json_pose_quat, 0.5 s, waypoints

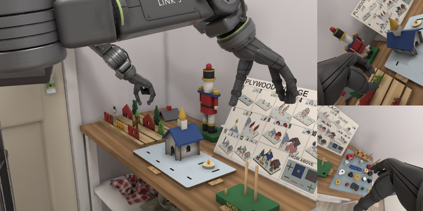R 500 -400 1117, 0 0 -100, 100 0 0, 81, tips 13 -10 103, 18 89 104, 3 90 105, -11 90 102, -24 88 86. L 403 310 938, 2 8 -100, -100 5 -2, 20, tips 13 -23 105, 20 -55 105, 5 -56 105, -9 -34 56, -18 -33 50. Base. Camera 203 -954 1280, 19 94 -27, 98 -21 -4
{"right": {"position": [0.500, -0.400, 1.117], "rotation": [0.001, -0.707, -0.707, 0.001], "gripper": 0.081, "thumb": [0.013, -0.010, 0.103], "index": [0.018, 0.089, 0.104], "middle": [0.003, 0.090, 0.105], "ring": [-0.011, 0.090, 0.102], "little": [-0.024, 0.088, 0.086]}, "left": {"position": [0.403, 0.310, 0.938], "rotation": [0.036, -0.689, 0.724, 0.021], "gripper": 0.020, "thumb": [0.013, -0.023, 0.105], "index": [0.020, -0.055, 0.105], "middle": [0.005, -0.056, 0.105], "ring": [-0.009, -0.034, 0.056], "little": [-0.018, -0.033, 0.050]}, "base": [0.000, 0.000, 0.000]}

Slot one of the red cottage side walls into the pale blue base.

{"left": {"position": [0.362, 0.370, 0.834], "rotation": [0.051, -0.822, 0.565, 0.038], "thumb": [0.012, -0.023, 0.105], "index": [0.020, -0.056, 0.105], "middle": [0.006, -0.056, 0.105], "little": [-0.017, -0.033, 0.051]}}
